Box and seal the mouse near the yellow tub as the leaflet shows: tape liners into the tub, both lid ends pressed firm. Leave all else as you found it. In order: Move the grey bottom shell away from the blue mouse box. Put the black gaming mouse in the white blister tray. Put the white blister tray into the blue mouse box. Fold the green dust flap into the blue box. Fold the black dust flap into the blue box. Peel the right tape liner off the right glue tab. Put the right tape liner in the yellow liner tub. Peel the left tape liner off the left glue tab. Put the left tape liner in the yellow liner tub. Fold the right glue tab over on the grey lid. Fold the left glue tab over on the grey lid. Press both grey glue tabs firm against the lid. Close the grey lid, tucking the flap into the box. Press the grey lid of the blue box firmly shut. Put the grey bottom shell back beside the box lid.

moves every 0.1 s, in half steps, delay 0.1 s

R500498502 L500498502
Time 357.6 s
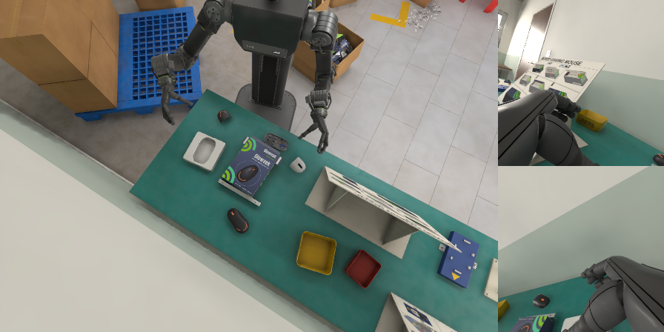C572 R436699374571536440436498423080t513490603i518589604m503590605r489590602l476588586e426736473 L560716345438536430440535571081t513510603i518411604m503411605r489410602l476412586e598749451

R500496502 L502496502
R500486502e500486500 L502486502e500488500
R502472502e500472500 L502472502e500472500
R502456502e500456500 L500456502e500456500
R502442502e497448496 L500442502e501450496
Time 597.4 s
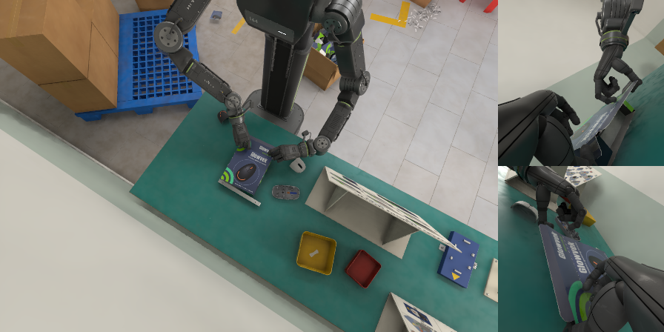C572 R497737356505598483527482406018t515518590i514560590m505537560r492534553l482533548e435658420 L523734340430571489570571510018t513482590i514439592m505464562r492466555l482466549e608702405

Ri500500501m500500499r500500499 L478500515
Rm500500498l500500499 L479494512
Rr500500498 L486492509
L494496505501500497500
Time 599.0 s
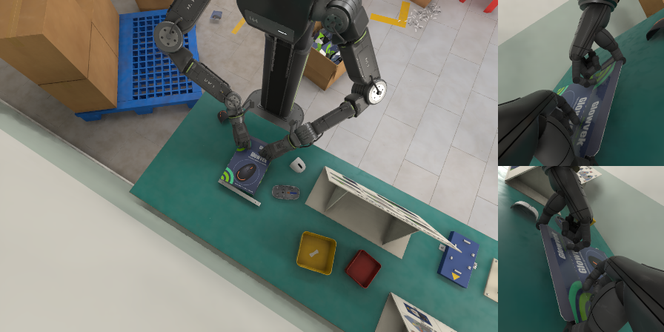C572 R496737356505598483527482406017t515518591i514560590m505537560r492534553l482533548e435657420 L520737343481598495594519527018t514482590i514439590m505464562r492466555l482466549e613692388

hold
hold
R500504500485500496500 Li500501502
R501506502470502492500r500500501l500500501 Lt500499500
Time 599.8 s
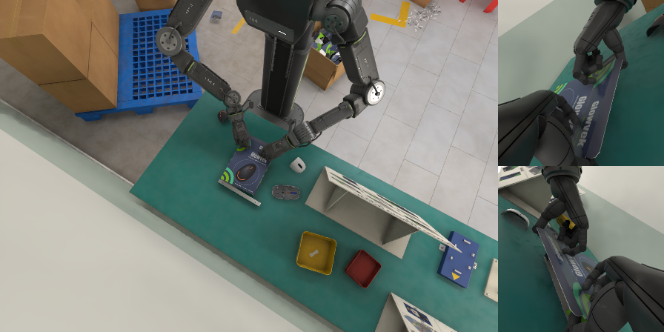C572 R497738356511590459523457413017t514519590i514561592m505537560r492534554l482533549e432674433 L520737343482598495594518528018t514483591i514439591m505464562r492466555l482466549e613692388

R462500527464502490500m500500502r500500502l500500501e481552585
R455498531470500492500e478536579
R465496524480498494500r500500501e484520554
Rl501499501e491510531 Lt500498500
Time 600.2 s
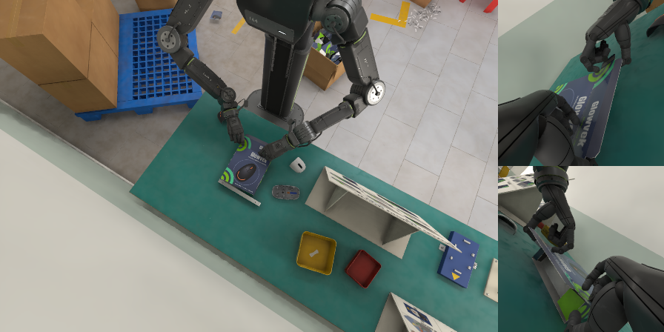C572 R491738359514582445521443421018t514518590i514561592m505536562r492534556l482533550e429680443 L520737343482598495594518528018t514483591i514439591m505464562r492466555l482466549e613692388

Li500500503
hold
R501498502500500500500 Lt500498499
hold
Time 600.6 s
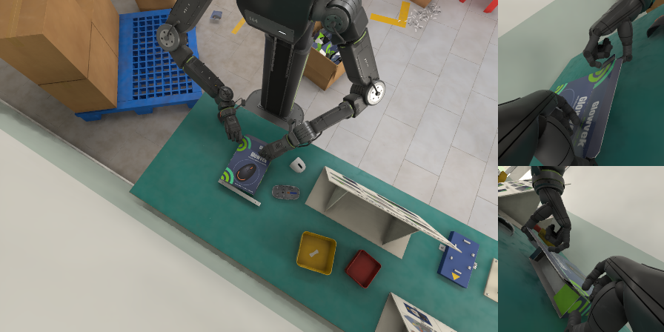C572 R490737360516580442521440423018t514518590i514561592m505537562r492534556l482532550e428681447 L520737343482598495594519528018t514482591i514439592m505464562r492466555l482466549e613692388

L501508502501500497500i499500502
hold
Lt500498499
L500500500500500500500
hold
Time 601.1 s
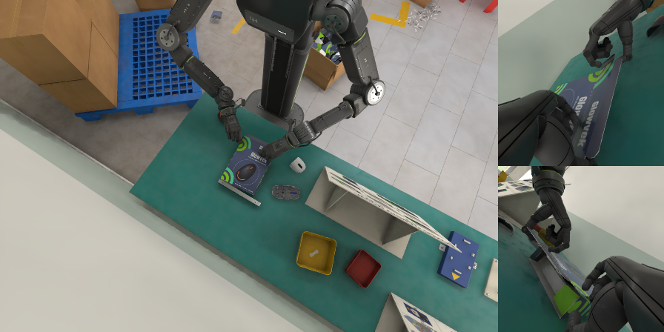C572 R490737360516580442521440423018t514518590i514561592m505537562r492534556l482532550e428681447 L520737343482598495594518528018t514482590i514440592m505464562r492466555l482466549e613692388

Li499499501
hold
hold
R495482504492490497500
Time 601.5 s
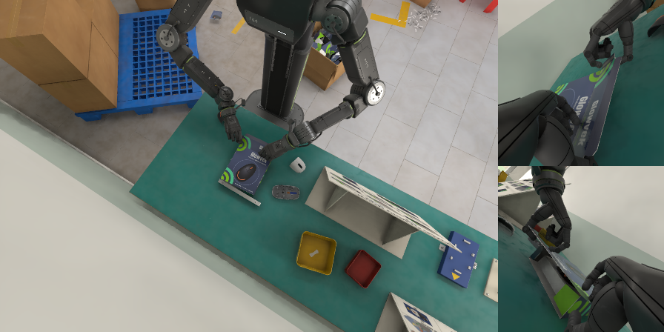C572 R490737360516580442521440422018t514518590i514561592m505537562r492534556l482532550e428681447 L520737343482598495594518528017t514481590i514439592m505464562r492466555l482466549e613692388

R490466507484478494500
R490452507479466492500
R496450502480462492500e482490522 Li500500499
R513460494486468493500e493490499
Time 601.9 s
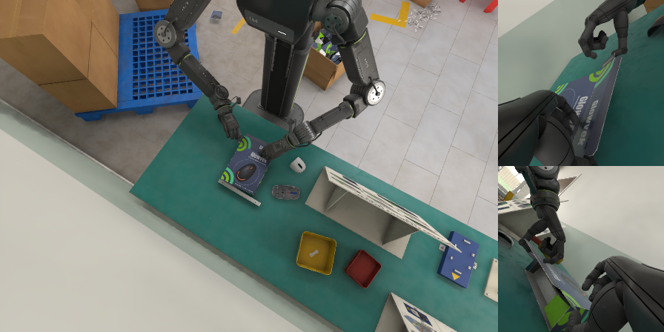C572 R489730360528573438530432433018t514518590i514561592m505537562r492534556l482532550e425680452 L520737343482598495594518528017t514481590i514439592m505464562r492466555l482466549e613692388

R526472485492478497500
R527484487
R516492492497496499500 Lt500500501
Li500501500
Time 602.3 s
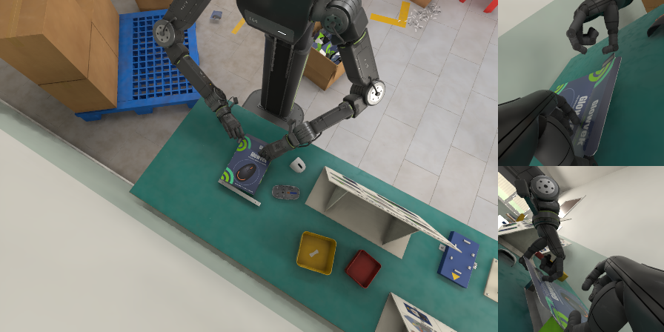C572 R493727358534571439535430438018t514518590i514561592m505537562r492534556l482532550e426679450 L520737343482598495594518528017t514481590i514439591m505464562r492466555l482466549e613692388

hold
R501498502
hold
R499502503500498500500
R494510505500494500500 L501502502t501499499
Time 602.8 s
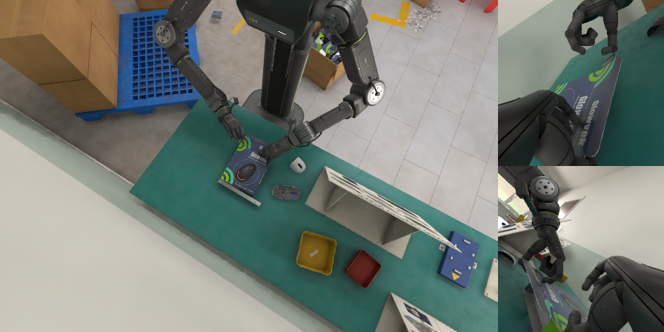C572 R493727357535571438535429439018t514518590i514561592m505537562r492534556l482532550e426680449 L519737343482598495594518528018t514482591i514439591m505464562r492466555l482466549e613692388

R492516506 L499504503501500497500
R494522505500496500500
R497524504 Li500501501
R501524502500498500500
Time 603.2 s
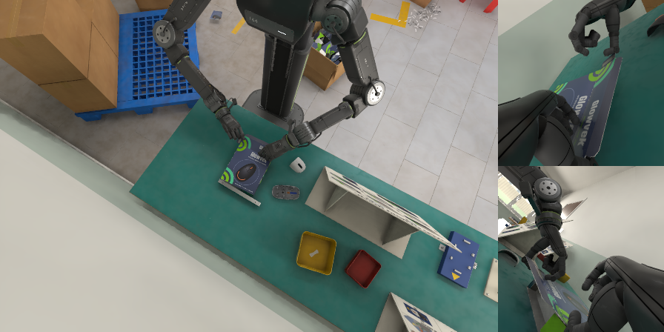C572 R492729358537571439536429439018t514518590i514561592m505537562r492534556l482532550e426679448 L519737343483598495594518528018t514482590i514439591m505464562r492466555l482466549e613692388

R504524500
R510522497
R513518494
R518512491 Lt500499499
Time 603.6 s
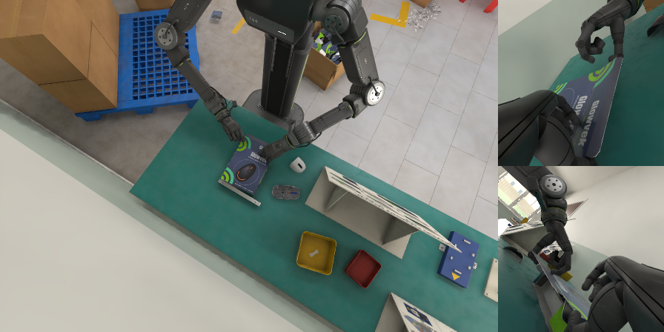C572 R493733358537570440537429440018t514518590i514561592m505537562r492534556l482532550e427680446 L519737343483598495594518528018t514482590i514439591m505464562r492466555l482466549e613692388

R520504491 Lt500499500
R520496491
R516492492
Li500501502
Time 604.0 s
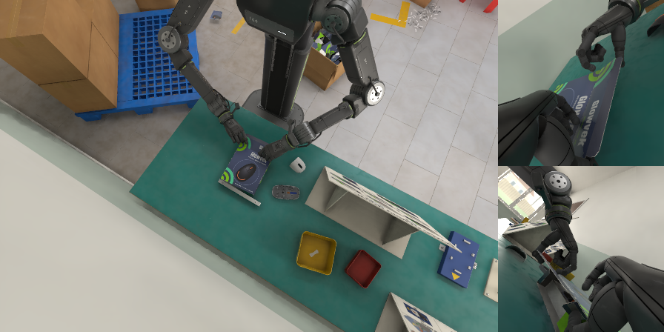C572 R496735356537571440537429440018t514518590i514561592m505537562r492534556l482532550e430682444 L519737343483598495594518528018t514482591i514439591m505464562r492466555l482466549e613692388

R502498504 L504504503499502507500
R494504510 L506502504496506520500t499499500
R490510516 L511502504492508530500
R488512517 L511500504491510537500
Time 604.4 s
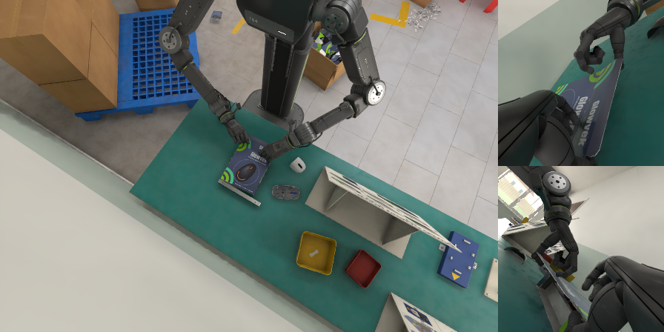C572 R497734356537571440537429440018t514518591i514561592m505537562r492534556l482532550e430682445 L519737343479598495594522527018t514482591i514439592m505464562r492466555l482466549e614692388

R490510516 L512500503490510540500t500500499
L513498500490508540500i500500499
L513498498490506540500t501501500
L513498498491506542500i500499499
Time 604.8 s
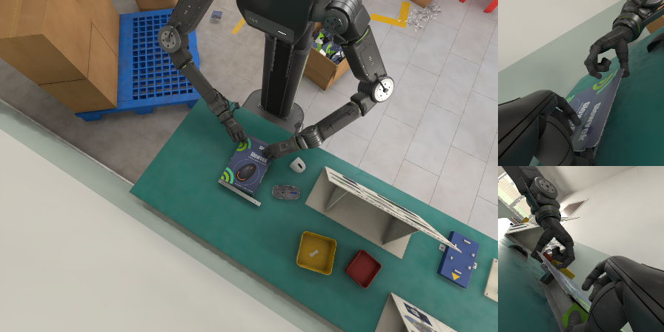C572 R495736358537571440537429440018t514518591i514561592m505537562r492534556l482532550e429682446 L521737343455589492587546519017t513482590i514440592m505464562r492466555l482466549e619689391

L511498499491508542500
L512498501491510542500
L507498501492508535500
L505498502493504523500
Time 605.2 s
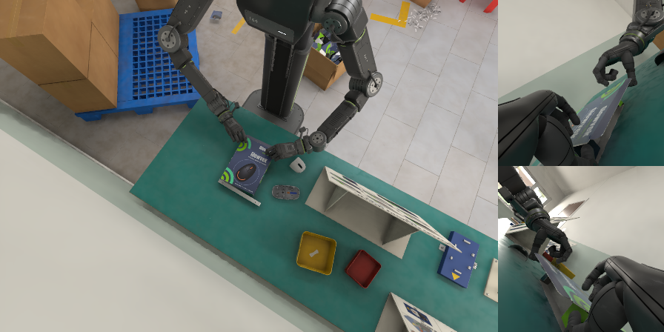C572 R495736358537571440537429440018t514518591i514561592m505537562r492534556l482532550e429682446 L522736343438578490576563513018t514482590i514439592m505464562r492466555l482466549e614697401

hold
hold
hold
hold
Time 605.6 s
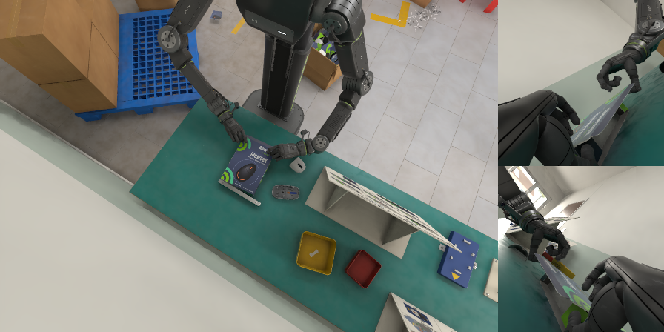C572 R495736358537571440537429440018t514518591i514561592m505537562r492534556l482532550e429682446 L523736342430570489570571510018t514482590i514439592m505464562r492466555l482466549e610701405

hold
hold
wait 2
R500500500t500505500i500495500 Lt500495500i500505500l501501501
R500500500500498500500 L499498503500498500500
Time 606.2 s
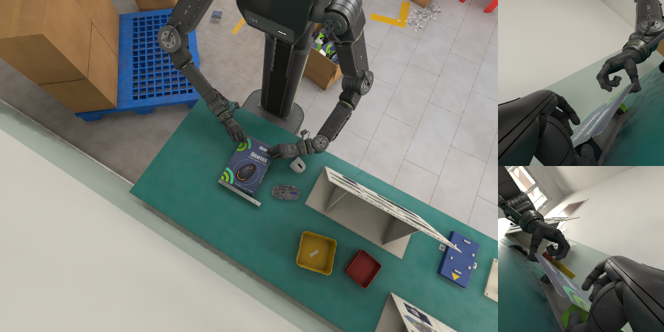C572 R495736358537571440537429440018t514518591i514561592m505537562r492534556l482532550e429682446 L523736343430571489570571510018t514482590i514439592m505464562r492466555l482466549e610701405

Ri500495500 Li501505500l500501501
Rt501502500i501495500 Lt500498500i501505500
Ri501495500 Lt500498500i501505500
Rt501502500i501495500 Lt500498500i500505500
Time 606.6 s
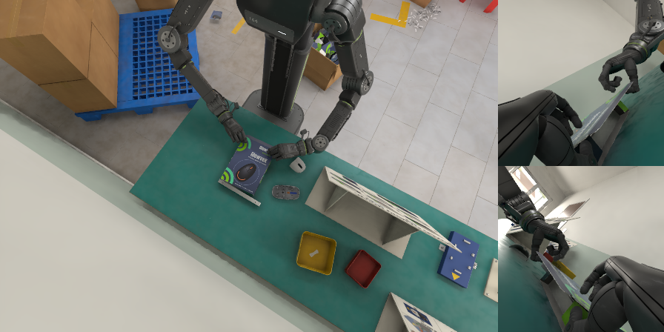C572 R495737358538571440537429440009t514523591i515554592m505537562r492534556l482532550e429681445 L522736343430571489570571511010t514477591i515446592m505464562r492466555l482467550e610701405

Rt500503500i500495500 Lt500497500i500505500
Rt500504500i500495500 Lt500497500i500505500
Ri501495500 Lt501496500i501506500
Rt500503500i500499500 Lt500498500i501506500
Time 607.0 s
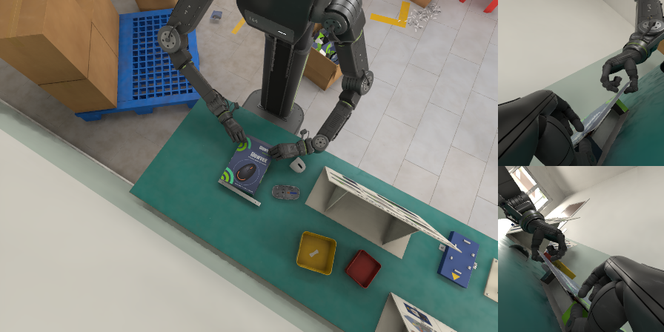C572 R495736358538571440537429440003t515526591i515548592m505537562r492534556l482532550e429681445 L522736343430571489570571511004t514474591i515452592m505464562r492466555l482467550e610701405

R504498503500504500500t500499499i500499499 L503498496500504500500t500500499i500501499
R508500503500508500500t500502498i501496497m500500499r500500499l500500499 L505498493500508500500t500497498i500503497r500500499l500500499
R511500499500512500500t501506496i502492495m500500497r500500497l500500498 L505498487500512500500t501492496i501506495m500500498r500500498l501500498
R508500498500512500500t501509496i502490495 L502498486500512500500t501490495i502508495m500500497r500500497
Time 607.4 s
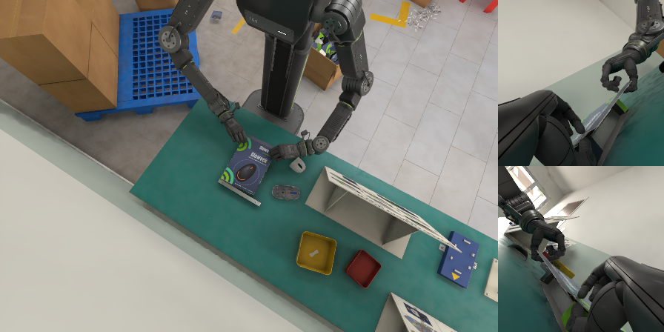C572 R495736358536571439536429439002t515527590i516547591m505537562r492534555l482532550e430682446 L523736342430570491570571509001t515474591i516455591m505464562r492466555l482467550e610701404

R505500496i501491496m500500497l501500498 L500498487l501499498
R503500496500506500500t500509496m500500497r500500498l501500498 L497498488500506500500t501489495i501508497m500500497r500500498l501500498
R501500497r500500498 Lr500500498l500500498
Rm500500497r500500498l500500498 L498498496t500489494m500500497r500500498l500500498
